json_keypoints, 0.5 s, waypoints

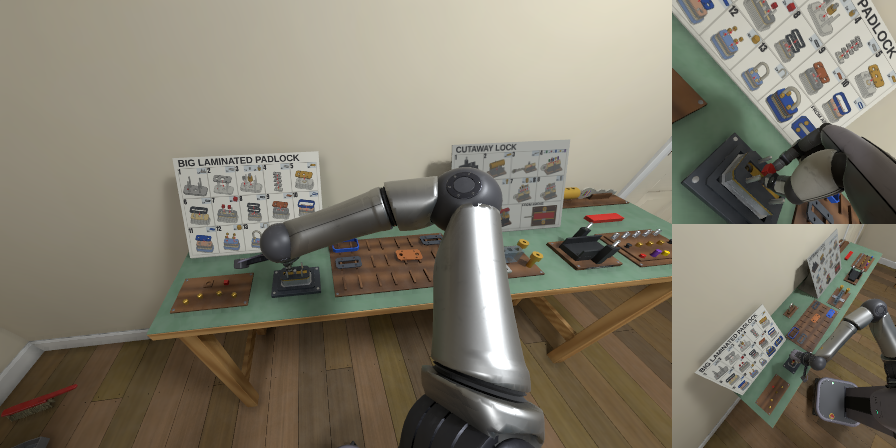R 514 -151 79, 0 0 -100, 88 -47 0, 1, tips 13 29 104, 13 48 105, 5 38 52, -8 36 46. Base. Head -32 40. Camera 123 -47 542, 65 -41 -64, -53 -85 0
{"arm": {"points": [513.4, -151.2, 199.1, 504.5, -146.0, 79.1, 522.9, -155.8, 79.1], "thumb": [12.8, 29.4, 104.4], "index": [13.4, 48.1, 104.9], "middle": [5.4, 37.8, 52.4], "ring": [-8.4, 36.5, 46.5]}, "base": [0.0, 0.0, 0.000], "head": [-0.559, 0.697]}

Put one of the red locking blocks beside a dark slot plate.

{"arm": {"points": [513.0, -151.0, 185.8, 504.7, -146.5, 65.8, 522.8, -156.1, 65.9], "thumb": [14.3, 40.2, 101.2], "index": [15.1, 37.9, 101.2], "middle": [5.3, 37.8, 52.3], "ring": [-8.4, 36.5, 46.4]}, "base": [0.3, 0.0, 0.000], "head": [-0.556, 0.697]}
